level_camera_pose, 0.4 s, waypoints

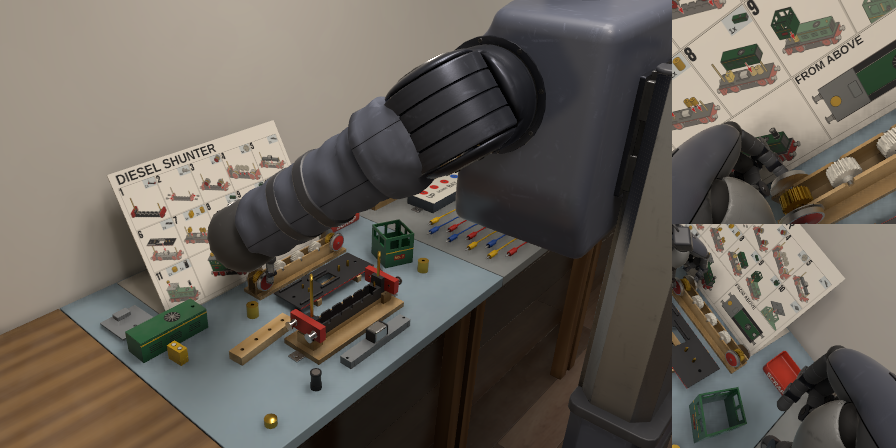R 184 514 1260, 0 100 0, -93 0 36, 14, tips 15 27 124, 15 68 126, 6 44 74, -10 40 66, -22 39 59. L -155 725 1126, 7 99 8, 74 0 -68, 28, tips 16 -17 125, 15 -75 126, 7 -43 74, -10 -40 66, -22 -39 59. Base. Camera 774, 0 48 88, 100 0 0
R546628565500600500407500536014t500500500i500500500m500500500r500500500l500500500 L461681532507599508574500432028t500500500i500500500m500500500r500500500l500500500 B500500500

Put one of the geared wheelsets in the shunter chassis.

L461681532507599508574500432009t500490499i501512498m500500499r500500499l500499500
